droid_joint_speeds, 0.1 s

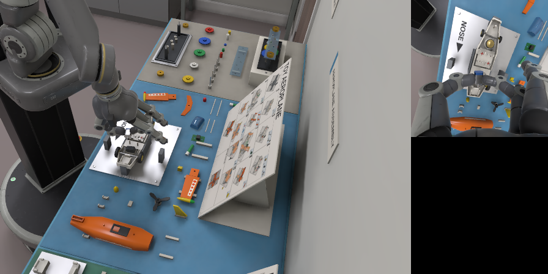R joints -24 5 -28 135 9 50 -76, 416 40 97, 1 22 -98, 74 65 16, 12, tips 0 -20 159, 30 97 175, 0 15 160, -30 99 175. Torso joints 654. Base. Camera 1006 -385 887, -40 53 -75, 75 66 7

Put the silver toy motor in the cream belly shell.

[0.36, 0.37, -0.14, -0.21, 0.52, -0.01, -0.19, 1.00, 0.000, 0.000, 0.000, 0.000, 0.000, 0.000, 0.000, 0.000, 0.000, 0.000, 0.000, 0.000, 0.000, 0.000, 0.000, 0.00]
